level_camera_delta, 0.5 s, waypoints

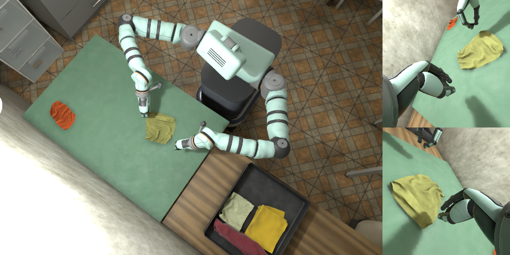R -228 1181 373, -1 100 -8, -12 -8 -99, 2, tips 13 32 105, 17 52 105, 3 42 105. L -56 1163 204, -8 100 -1, 99 8 15, 7, tips 13 -29 105, 18 -51 105, 3 -46 106. Base. Camera 1245, -1 97 25, 100 1 0

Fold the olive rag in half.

R499502466498494500498t500504500i500492500m500500500 L456513523500521501493t500493500i500507500m500504499 B500500500
